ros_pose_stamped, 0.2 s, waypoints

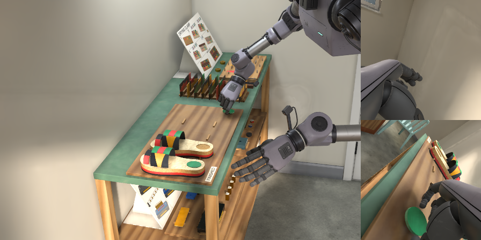R 261 -524 22, 31 -14 -94, 52 85 5, 32, tips 16 14 110, 24 78 111, 5 44 74, -11 40 66, -27 37 60. L 390 324 296, 76 -38 -53, -52 -84 -14, 96, tips 15 12 123, 26 -105 124, 5 -106 125, -16 -106 122, -40 -102 103. Base. Camera 658 1403 1010, -8 -88 -46, -99 12 -6
right_pose: {position: {x: 0.2607, y: -0.5241, z: 0.0223}, orientation: {x: 0.271, y: 0.947, z: -0.025, w: 0.173}}
right_gripper: {position: 0.0316}
right_thumb: {thumb_x: 0.0157, thumb_y: 0.0143, thumb_z: 0.1101}
right_index: {index_x: 0.0237, index_y: 0.0782, index_z: 0.1111}
right_middle: {middle_x: 0.0050, middle_y: 0.0436, middle_z: 0.0745}
right_ring: {ring_x: -0.0113, ring_y: 0.0397, ring_z: 0.0663}
right_little: {little_x: -0.0270, little_y: 0.0373, little_z: 0.0597}
left_pose: {position: {x: 0.3901, y: 0.3236, z: 0.2959}, orientation: {x: 0.831, y: -0.271, z: 0.480, w: 0.072}}
left_gripper: {position: 0.0960}
left_thumb: {thumb_x: 0.0150, thumb_y: 0.0120, thumb_z: 0.1231}
left_index: {index_x: 0.0259, index_y: -0.1054, index_z: 0.1244}
left_middle: {middle_x: 0.0050, middle_y: -0.1062, middle_z: 0.1253}
left_ring: {ring_x: -0.0161, ring_y: -0.1064, ring_z: 0.1217}
left_little: {little_x: -0.0397, little_y: -0.1020, little_z: 0.1032}
base: {forward: 0.0000, left: 0.0000, turn_left: 0.000}

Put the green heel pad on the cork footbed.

right_pose: {position: {x: 0.2611, y: -0.5248, z: 0.0226}, orientation: {x: 0.271, y: 0.947, z: -0.025, w: 0.173}}
right_gripper: {position: 0.0300}
right_thumb: {thumb_x: 0.0158, thumb_y: 0.0163, thumb_z: 0.1085}
right_index: {index_x: 0.0237, index_y: 0.0772, index_z: 0.1101}
right_middle: {middle_x: 0.0050, middle_y: 0.0436, middle_z: 0.0746}
right_ring: {ring_x: -0.0114, ring_y: 0.0397, ring_z: 0.0664}
right_little: {little_x: -0.0270, little_y: 0.0373, little_z: 0.0598}
left_pose: {position: {x: 0.3905, y: 0.3232, z: 0.2960}, orientation: {x: 0.831, y: -0.272, z: 0.480, w: 0.072}}
base: {forward: 0.0001, left: 0.0002, turn_left: 0.000}
